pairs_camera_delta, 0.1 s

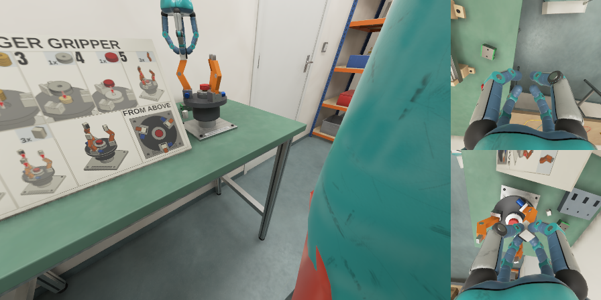R -120 -285 431, 0 84 54, -14 -54 83, 14, tips 0 -13 123, 14 0 122, 0 14 123, -13 0 122. L -534 96 -153, -2 86 51, 99 -4 10, 23, tips 0 18 123, 18 0 123, 0 -18 123, -18 0 123. Base. Head -53 33. Camera 239, 0 -84 -54

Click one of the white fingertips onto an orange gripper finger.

R: position x=+0 y=+7 z=+5 rotation rx=-0.2 ry=+0.2 rz=-0.2 grip=-14 thumb thumb_x=+0 thumb_y=+16 thumb_z=-9 index index_x=-22 index_y=+0 index_z=-13 middle middle_x=+1 middle_y=-24 middle_z=-14 ring ring_x=+23 ring_y=+0 ring_z=-14 | L: position x=-1 y=+0 z=+1 grip=+1 thumb thumb_x=+0 thumb_y=+1 thumb_z=+0 index index_x=+1 index_y=+0 index_z=+0 middle middle_x=+0 middle_y=+0 middle_z=+0 ring ring_x=+0 ring_y=+0 ring_z=+0 | base forward=+0 left=+0 turn_left=+0.0 | head pan=+0.1 tilt=+0.0
